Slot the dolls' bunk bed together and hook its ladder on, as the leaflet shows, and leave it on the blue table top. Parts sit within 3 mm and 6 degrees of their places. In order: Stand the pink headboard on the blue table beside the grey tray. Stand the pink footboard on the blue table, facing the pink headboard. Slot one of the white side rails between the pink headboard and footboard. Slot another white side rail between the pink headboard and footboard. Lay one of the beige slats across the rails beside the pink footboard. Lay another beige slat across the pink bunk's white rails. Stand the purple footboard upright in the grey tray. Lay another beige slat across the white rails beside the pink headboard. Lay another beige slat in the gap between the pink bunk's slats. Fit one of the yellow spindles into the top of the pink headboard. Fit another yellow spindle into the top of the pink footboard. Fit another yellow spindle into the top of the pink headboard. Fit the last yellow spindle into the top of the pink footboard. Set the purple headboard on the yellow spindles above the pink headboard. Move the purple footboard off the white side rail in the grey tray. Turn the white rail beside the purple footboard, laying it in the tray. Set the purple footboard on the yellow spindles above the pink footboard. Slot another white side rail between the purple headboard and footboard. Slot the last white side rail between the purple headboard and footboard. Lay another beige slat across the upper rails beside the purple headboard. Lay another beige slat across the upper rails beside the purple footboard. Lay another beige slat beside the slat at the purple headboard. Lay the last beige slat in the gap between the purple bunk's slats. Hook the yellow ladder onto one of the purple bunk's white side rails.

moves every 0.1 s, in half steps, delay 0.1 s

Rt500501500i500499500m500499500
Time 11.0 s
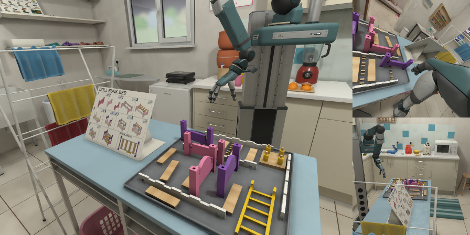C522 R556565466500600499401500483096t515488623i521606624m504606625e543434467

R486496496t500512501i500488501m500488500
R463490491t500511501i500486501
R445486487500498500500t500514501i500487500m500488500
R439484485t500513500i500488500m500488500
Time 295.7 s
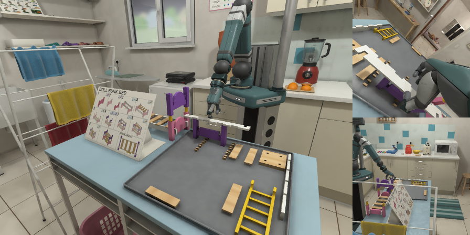C522 R541578446501600502442502419029t516516607i516578607m506544574e588458518

hold
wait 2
Rt500500501i500501502
Rt501496508i499506510
Rt502487515i498517516
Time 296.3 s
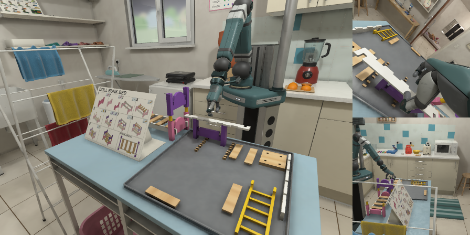C522 R541577446501600502442502419030t516516607i516579609m506544574e588458519

Rt499477515i499522514
Rt498477508i501516506
Rt499486502i502509500
Rt499494499i501503499
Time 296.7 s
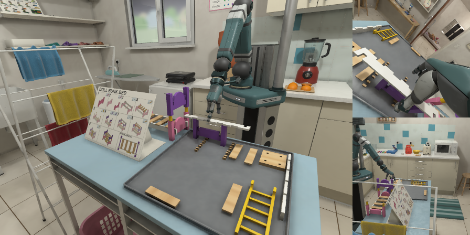C522 R541577446501600502442502419066t516492624i515602625m506544574e588458518

Rt499497499
hold
hold
R499498497506500496500t500506501i500496501
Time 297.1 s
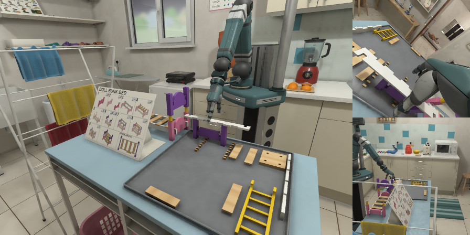C522 R541577446501600502442502419071t515488623i515603625m506544574e588458518

R496498494513500490500t500517502i500487501
R493496491519500486500t500516501
R492496488525500482500t500513500i500493499
R492494488528500481500t500511500i500493499
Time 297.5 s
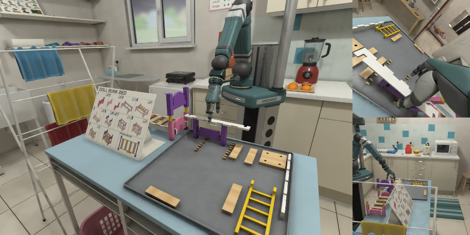C522 R540577445509599513442516420049t515503625i515590626m506544574e587459516

R492496488528500481500t500514500i500490500
R490496487528500481500t500513500i500488500
R490496487528500479500t500510500i500488500
R491498490528500479500t500509500i500488500
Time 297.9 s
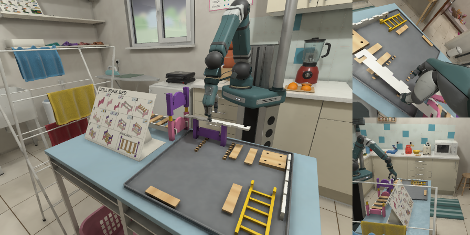C522 R539575443524591533447541426028t515518625i515579626m506544574e581463509

R491498490528500481500t500502499i500495499
R492500488528500481500t501516496i501483496m500500498
R492502488528500479500t500502499i500495499m500499500
R492504488528500479500t501516496i502483496m500500498
